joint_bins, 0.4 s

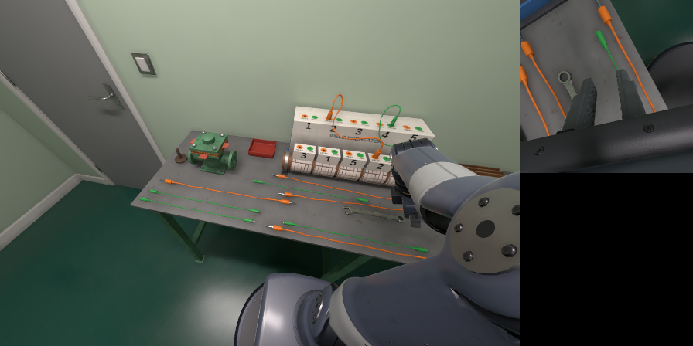R joints 18 8 105 -33 68 -83, 336 -211 1003, -12 -50 -86, -97 22 0, 25. Torso joints 429. Base. Head 12 48. Camera 17 170 1453, 65 14 -74, 21 -98 0

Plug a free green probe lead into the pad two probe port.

144 153 171 59 60 168 59 128 128 128 128 128 128
